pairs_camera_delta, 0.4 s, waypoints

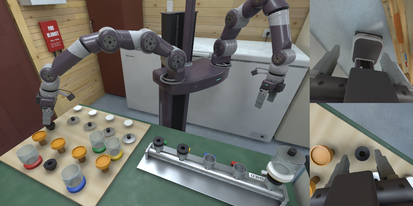R -494 68 755, -31 85 42, -32 -51 80, 59. L 541 -4 803, 2 84 55, -86 29 -42, 94. Base. Camera 537, -2 -84 -54

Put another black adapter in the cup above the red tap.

R: position x=-10 y=+30 z=+15 | L: position x=+0 y=+0 z=+0 rotation rx=+0.0 ry=+0.0 rz=+0.1 | base forward=+0 left=+0 turn_left=+0.0
